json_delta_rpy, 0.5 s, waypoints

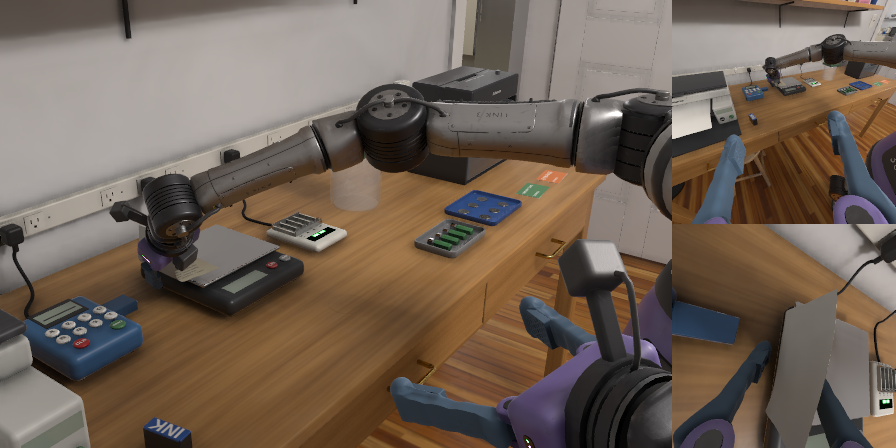R 681 -533 816, 16 -62 -77, -72 -60 34, 33. L 405 121 1064, 29 -91 -29, -89 -37 26, 100. Camera 563 507 1341, -14 -91 -40, -99 15 1

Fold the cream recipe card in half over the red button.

{"right": {"position": {"x": -5.8, "y": -4.6, "z": -5.5}, "rotation": {"roll": -3.3, "pitch": 4.2, "yaw": -0.1}, "grip": 0.24}, "left": {"position": {"x": 0.6, "y": -0.5, "z": 0.0}}}
